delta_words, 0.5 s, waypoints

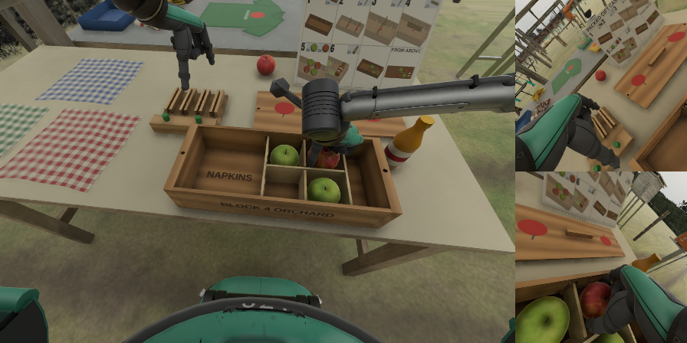R 156 374 297, 0 100 1, 78 0 62, 45, tips 15 5 125, 16 86 126, 6 45 62, -10 43 56, -22 42 51. L -132 243 430, 0 100 -1, -39 -1 -92, 65, tips 15 7 124, 15 -101 125, 6 -44 74, -10 -40 66, -22 -39 59. Base. Head 3 49. Camera 451, -1 83 55, 100 1 0

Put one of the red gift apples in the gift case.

R down 13 near 1 close 15t500517499i500484499m500499501r500500500l500500500 L right 0 close 1t500500500i500500500m500500499r499500500l500500500
